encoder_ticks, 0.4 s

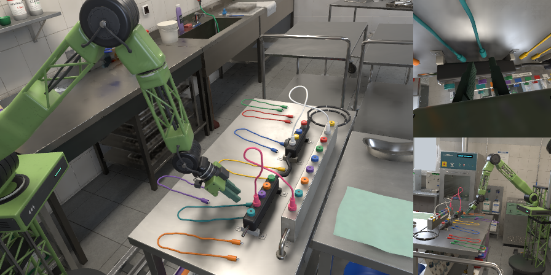R joints -1 48 122 4 -30 -1, 888 12 49, 64 -2 -76, 3 100 0, 28. Torso joints 774. Base. Camera 916 -822 829, -11 84 -53, 99 6 -12
2032,2598,3431,2095,1707,2034,28,774,0,0,2048

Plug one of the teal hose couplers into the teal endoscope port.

2032,2609,3418,2090,1706,2039,28,774,0,0,2048
